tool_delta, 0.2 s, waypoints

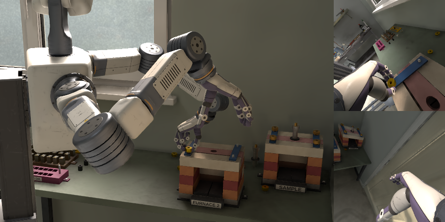R 143 405 1204, 0 100 0, 96 0 27, 96, tips 15 -12 123, 21 106 124, 4 106 125, -13 107 122, -28 104 102. L 85 689 1741, -1 100 -1, 92 1 -39, 22, tips 15 -28 124, 24 -65 125, 6 -65 125, -10 -43 56, -22 -42 51. Base. Camera 896, 0 30 95, 100 0 0

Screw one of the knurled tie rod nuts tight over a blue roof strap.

R500499500t500500500 L501499499499501462505t500502500i500498500m500497500r500501500l501501500 B500500500
